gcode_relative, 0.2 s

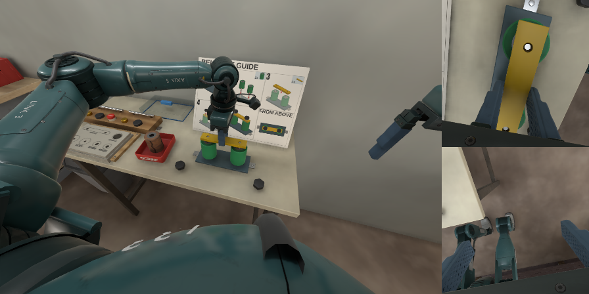R 373 -267 247, -1 0 -100, 0 -100 0, 110. L 470 117 112, 1 -1 -100, -100 -1 -1, 29. Base. Head 16 46. Camera 107 22 461, 67 19 -72, 27 -96 0

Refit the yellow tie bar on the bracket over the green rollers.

T2 G91 G1 X0.1 Y-0.1 Z-5.6 A0.0 B0.0 C0.0 S0.0
